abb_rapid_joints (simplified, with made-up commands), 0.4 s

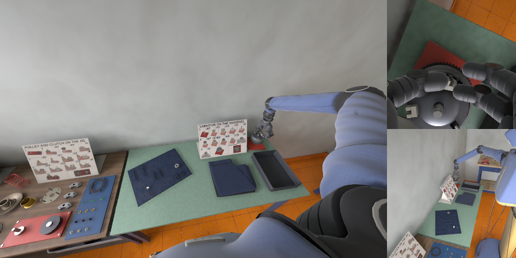R joints 86 63 -122 66 -55 -3 -96, 722 -854 897, 3 -24 -97, -97 -23 2, 11, tips 0 -16 159, 15 23 165, -15 13 160. Torso joints 915. Base. Camera 135 -35 1735, 69 -21 -69, -29 -96 -1
MoveAbsJ [85.6,63.5,-122.0,66.2,-55.3,-2.6,-96.3], v10, fine, tool0;
g_MoveTo 11.0;
Set_thumb [0.0,-15.8,158.7];
Set_index [15.2,22.6,164.6];
Set_middle [-15.2,12.9,159.9];
Set_torso [914.6];
Set_base [0.0,0.0,0.0];

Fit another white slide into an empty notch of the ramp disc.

MoveAbsJ [86.1,64.0,-122.8,66.9,-53.1,-2.5,-102.9], v20, fine, tool0;
g_MoveTo 8.8;
Set_thumb [0.0,-14.6,158.6];
Set_index [15.2,22.5,164.7];
Set_middle [-15.2,10.3,159.0];
